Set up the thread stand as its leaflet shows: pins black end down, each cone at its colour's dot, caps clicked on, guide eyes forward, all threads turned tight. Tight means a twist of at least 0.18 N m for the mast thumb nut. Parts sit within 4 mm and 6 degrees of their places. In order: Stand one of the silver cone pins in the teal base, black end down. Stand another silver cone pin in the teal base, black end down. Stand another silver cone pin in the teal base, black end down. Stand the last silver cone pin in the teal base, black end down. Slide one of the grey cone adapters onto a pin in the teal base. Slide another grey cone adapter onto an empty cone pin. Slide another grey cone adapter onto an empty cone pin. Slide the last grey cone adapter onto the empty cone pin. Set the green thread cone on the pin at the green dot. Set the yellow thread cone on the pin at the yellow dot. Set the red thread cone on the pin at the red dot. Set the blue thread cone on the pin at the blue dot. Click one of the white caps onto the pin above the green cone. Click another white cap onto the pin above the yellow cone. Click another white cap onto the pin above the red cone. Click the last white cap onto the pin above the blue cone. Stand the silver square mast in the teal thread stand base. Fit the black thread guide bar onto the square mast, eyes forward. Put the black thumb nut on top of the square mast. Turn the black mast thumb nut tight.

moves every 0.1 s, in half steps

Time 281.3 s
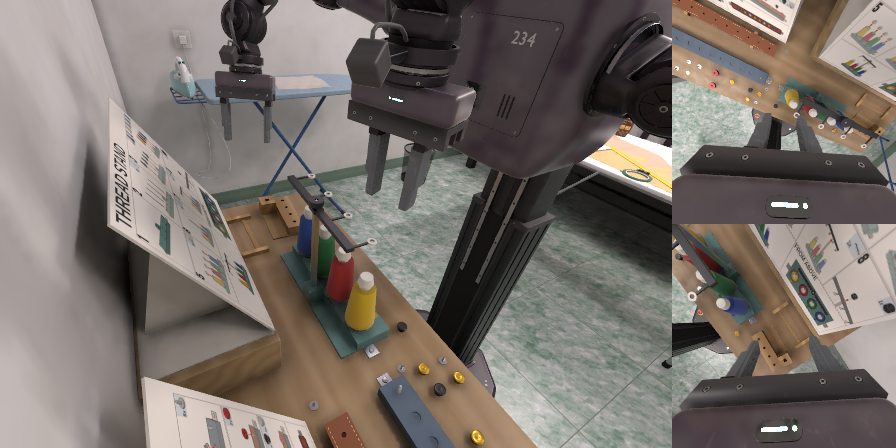C537 R457570416500596473400500500071e497501497 L519550331500600500424500565036e591455310

R499478529e512496511
R502486515502500500495
hold
R502498499
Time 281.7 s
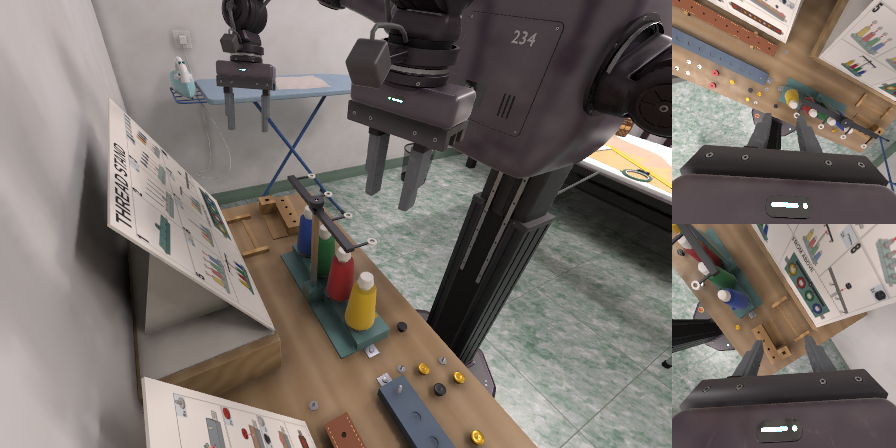C537 R456567421500597474400500500060e499500499 L519550331500600500424500565036e591455310

hold
hold
hold
hold
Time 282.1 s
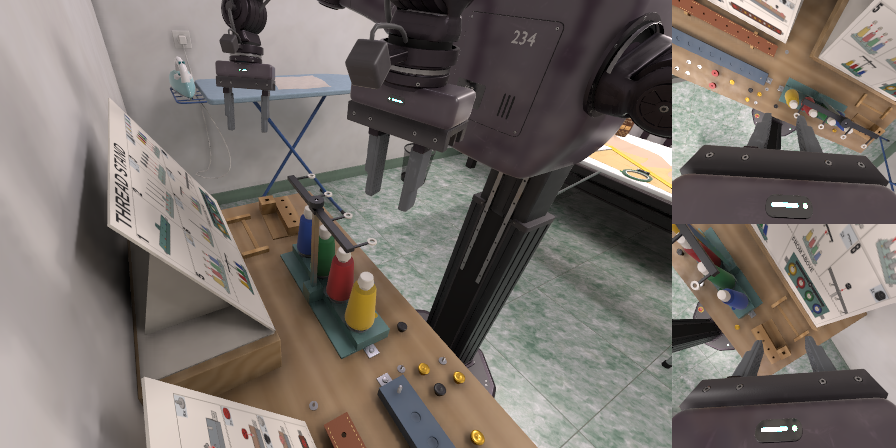C537 R456568420500597474400500500060e499500499 L518550331500600500424500565036e591455310

hold
hold
hold
hold
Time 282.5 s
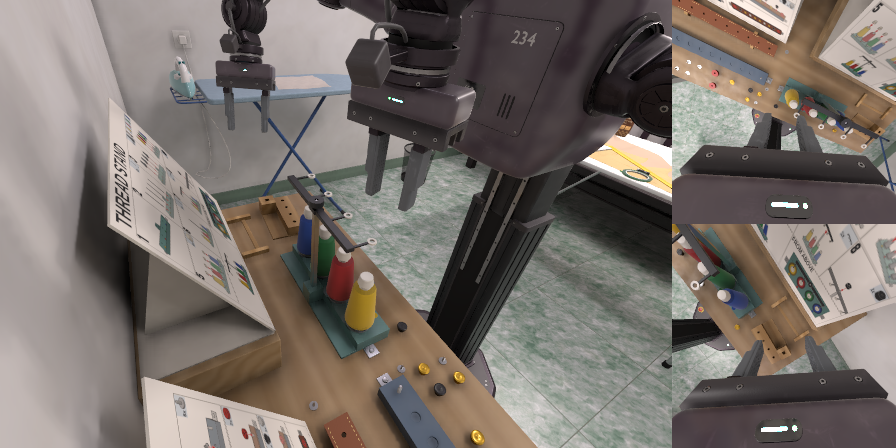C537 R456568420500597474400500500060e499500499 L519550331500600500424500565036e591455310

done
